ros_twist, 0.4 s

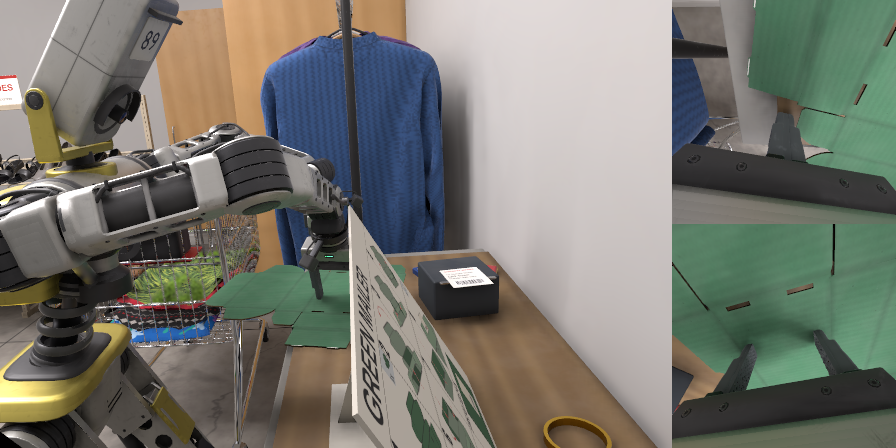R 438 116 29, 8 25 -97, -96 29 0, 75. L 416 351 31, 3 7 -100, -27 -96 -7, 0. Base. Camera 431 -793 423, 1 96 -27, 100 -3 -7

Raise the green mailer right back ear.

right_twist: {linear: {x: 0.000, y: 0.000, z: 0.000}, angular: {x: 0.00, y: 0.00, z: 0.00}}
right_gripper: {position: 0.075}
left_twist: {linear: {x: -0.010, y: -0.027, z: -0.018}, angular: {x: 0.00, y: 0.00, z: 0.01}}
left_gripper: {position: 0.000}
cmd_vel: {linear: {x: 0.000, y: 0.000}, angular: {z: 0.000}}
